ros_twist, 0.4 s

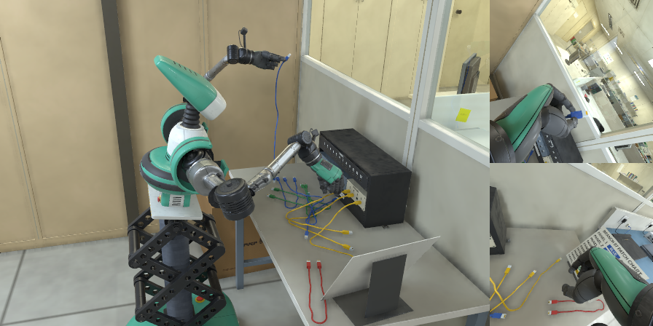R 485 -346 1048, 13 15 -98, 77 -64 0, 14, tips 15 26 124, 15 67 125, 7 44 74, -10 40 66, -21 39 59. L 502 249 1381, 83 -55 -10, -52 -83 21, 1, tips 13 -36 123, 16 -58 125, 7 -45 63, -10 -42 56, -22 -42 51. Base. Camera -137 -1617 1776, 22 88 -41, 97 -24 0

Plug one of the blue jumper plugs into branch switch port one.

right_twist: {linear: {x: 0.000, y: 0.000, z: 0.000}, angular: {x: 0.00, y: 0.00, z: 0.00}}
right_gripper: {position: 0.015}
right_thumb: {thumb_x: 0.000, thumb_y: 0.000, thumb_z: 0.000}
right_index: {index_x: 0.000, index_y: 0.000, index_z: 0.000}
right_middle: {middle_x: 0.000, middle_y: 0.000, middle_z: 0.000}
right_ring: {ring_x: 0.000, ring_y: 0.000, ring_z: 0.000}
right_little: {little_x: 0.000, little_y: 0.000, little_z: 0.000}
left_twist: {linear: {x: -0.079, y: -0.114, z: -0.019}, angular: {x: 0.05, y: -0.03, z: 0.09}}
left_gripper: {position: 0.000}
left_thumb: {thumb_x: 0.000, thumb_y: 0.000, thumb_z: 0.000}
left_index: {index_x: 0.000, index_y: 0.000, index_z: 0.000}
left_middle: {middle_x: 0.000, middle_y: 0.000, middle_z: 0.000}
left_ring: {ring_x: 0.000, ring_y: 0.000, ring_z: 0.000}
left_little: {little_x: 0.000, little_y: 0.000, little_z: 0.000}
cmd_vel: {linear: {x: 0.000, y: 0.000}, angular: {z: 0.000}}
